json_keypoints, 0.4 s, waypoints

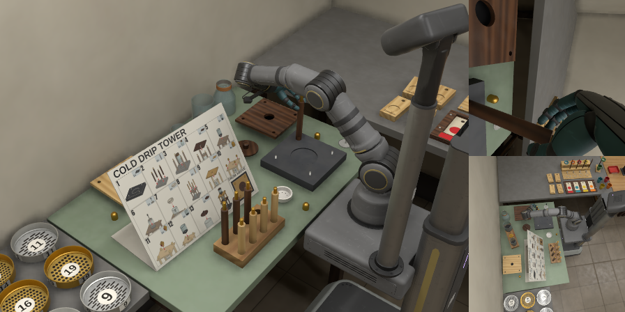R 428 -157 168, -75 -13 -64, 17 -98 0, 26, tips 13 20 104, 20 59 105, 5 58 105. Base. Camera -386 1197 1237, 48 -61 -63, -79 -62 -1
{"arm": {"points": [518.2, -141.4, 245.4, 423.6, -134.6, 168.4, 431.6, -180.1, 168.4], "thumb": [12.9, 19.7, 104.3], "index": [20.0, 58.7, 105.5], "middle": [5.1, 58.4, 105.4]}, "base": [0.0, 0.0, 0.000]}

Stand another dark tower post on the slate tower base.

{"arm": {"points": [512.9, -138.2, 310.1, 418.3, -131.5, 233.1, 426.3, -176.9, 233.1], "thumb": [12.8, 19.9, 104.3], "index": [20.2, 59.1, 105.3], "middle": [5.0, 58.3, 105.4]}, "base": [0.1, 0.0, 0.000]}
